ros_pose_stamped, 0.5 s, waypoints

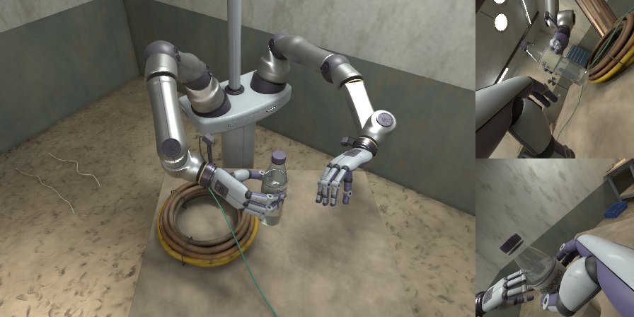R 636 -337 216, 28 92 -27, 96 -29 0, 53, tips 15 18 136, 26 87 138, 5 88 138, -15 88 134. L 716 -182 142, 42 -50 -76, 12 86 -50, 90, tips 16 2 137, 27 -104 138, 6 -105 138, -17 -105 134. Camera 1031 -720 842, -59 41 -70, 57 82 0
right_pose: {position: {x: 0.6359, y: -0.3365, z: 0.2158}, orientation: {x: -0.640, y: -0.476, z: -0.484, w: 0.359}}
right_gripper: {position: 0.0530}
right_thumb: {thumb_x: 0.0152, thumb_y: 0.0182, thumb_z: 0.1364}
right_index: {index_x: 0.0257, index_y: 0.0871, index_z: 0.1379}
right_middle: {middle_x: 0.0055, middle_y: 0.0884, middle_z: 0.1380}
right_ring: {ring_x: -0.0151, ring_y: 0.0883, ring_z: 0.1339}
left_pose: {position: {x: 0.7161, y: -0.1821, z: 0.1418}, orientation: {x: -0.001, y: 0.937, z: -0.268, w: 0.222}}
left_gripper: {position: 0.0899}
left_thumb: {thumb_x: 0.0162, thumb_y: 0.0018, thumb_z: 0.1368}
left_index: {index_x: 0.0274, index_y: -0.1044, index_z: 0.1382}
left_middle: {middle_x: 0.0055, middle_y: -0.1048, middle_z: 0.1379}
left_ring: {ring_x: -0.0167, ring_y: -0.1051, ring_z: 0.1337}

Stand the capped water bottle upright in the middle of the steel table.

right_pose: {position: {x: 0.7219, y: -0.3982, z: 0.1977}, orientation: {x: -0.660, y: -0.424, z: -0.521, w: 0.336}}
right_gripper: {position: 0.0382}
right_thumb: {thumb_x: 0.0188, thumb_y: 0.0511, thumb_z: 0.1275}
right_index: {index_x: 0.0247, index_y: 0.0702, index_z: 0.1349}
right_middle: {middle_x: 0.0055, middle_y: 0.0763, middle_z: 0.1351}
right_ring: {ring_x: -0.0151, ring_y: 0.0830, ring_z: 0.1331}
left_pose: {position: {x: 0.7160, y: -0.1821, z: 0.1417}, orientation: {x: 0.000, y: 0.937, z: -0.269, w: 0.221}}
left_gripper: {position: 0.0905}
left_thumb: {thumb_x: 0.0162, thumb_y: 0.0020, thumb_z: 0.1369}
left_index: {index_x: 0.0274, index_y: -0.1045, index_z: 0.1374}
left_middle: {middle_x: 0.0055, middle_y: -0.1050, middle_z: 0.1379}
left_ring: {ring_x: -0.0164, ring_y: -0.1057, ring_z: 0.1336}
